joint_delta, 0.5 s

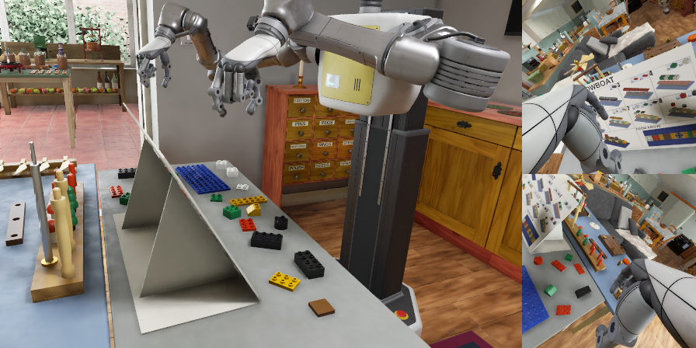R joints 35 65 -13 123 70 -85 28, 600 -351 257, -2 3 -100, 93 37 0, 37, tips 13 13 129, 17 85 126, 6 47 80, -11 43 72. L joints 61 61 -47 128 52 -99 86, 624 210 276, 2 -4 -100, -96 -27 -1, 36, tips 13 -14 128, 16 -85 127, 6 -47 81, -10 -44 71. Torso joints 669. Base. Camera 985 863 414, -52 -79 -33, -85 53 5

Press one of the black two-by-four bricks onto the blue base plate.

R533418437352577560227480t503514493i501489498m500500500r500500500 L386493446533368472682481t503487494i501512497m500500500r500500500 B500500500
